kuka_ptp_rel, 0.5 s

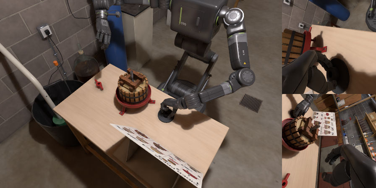R joints 87 68 -67 101 97 -54 -44, 547 -296 322, 49 -6 -87, 38 91 15, 28, tips 15 25 125, 23 68 125, 6 68 125, -10 40 66, -22 39 60. L joints 51 37 -55 78 93 -63 -96, 535 148 25, 39 -13 -91, 33 95 0, 33, tips 15 -20 124, 24 -68 125, 6 -68 124, -10 -40 64, -21 -39 57. Torso joints 265. Base. Camera 1081 421 949, -48 -41 -78, -61 79 -3

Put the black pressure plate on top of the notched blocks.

R: PTP_REL {A1 0.00, A2 0.20, A3 0.04, A4 0.25, A5 0.02, A6 0.04, A7 0.07}
R: GRIP(27.6)
L: PTP_REL {A1 3.91, A2 2.25, A3 1.43, A4 5.95, A5 0.18, A6 -4.08, A7 6.75}
L: GRIP(17.4)
L: SET_thumb({thumb_x 0.1, thumb_y -3.7, thumb_z -1.5})
L: SET_index({index_x -0.5, index_y 2.1, index_z -0.6})
L: SET_middle({middle_x -0.5, middle_y 1.9, middle_z -0.7})
L: SET_ring({ring_x 0.1, ring_y 0.1, ring_z -3.3})
L: SET_little({little_x 0.5, little_y -0.7, little_z -2.4})
